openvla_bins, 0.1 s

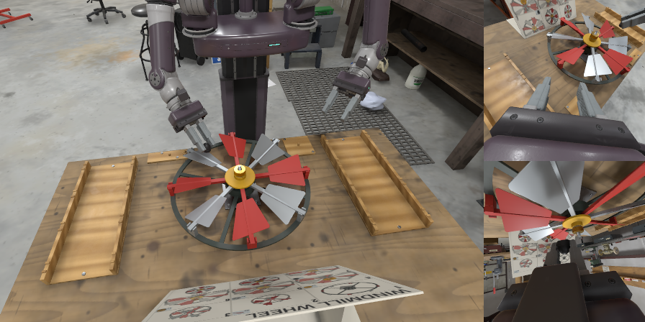R -102 -45 752, 53 84 3, 74 -49 47, 23. L 284 -146 803, -51 86 4, -74 -46 48, 52. Base. Camera 672, -2 -70 -71

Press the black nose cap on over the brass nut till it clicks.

144 133 122 128 125 125 0 128 128 128 128 128 128 140 128 128 128
